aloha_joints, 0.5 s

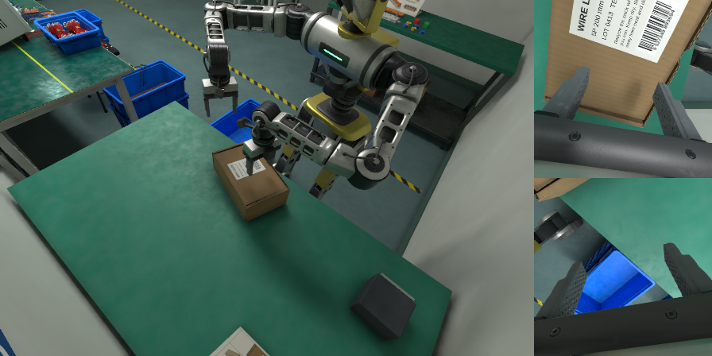R joints 81 53 -84 116 85 -92 -7, 396 -205 183, 1 0 -100, 93 -36 1, 85. L joints 71 24 -77 99 73 -97 -20, 424 58 147, 1 0 -100, -100 5 -1, 71. Torso joints 438. Base. Camera 791 448 787, -44 -42 -79, -77 63 9
[1.240, 0.419, -1.352, 1.733, 1.274, -1.688, -0.357, 0.64, 1.419, 0.929, -1.459, 2.016, 1.478, -1.602, -0.119, 0.77, 0.438, 0.000, 0.000, 0.000]

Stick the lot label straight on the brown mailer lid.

[1.212, 0.230, -1.412, 1.561, 1.198, -1.624, -0.438, 0.64, 1.419, 0.930, -1.459, 2.016, 1.479, -1.601, -0.121, 0.77, 0.438, 0.000, 0.000, 0.000]
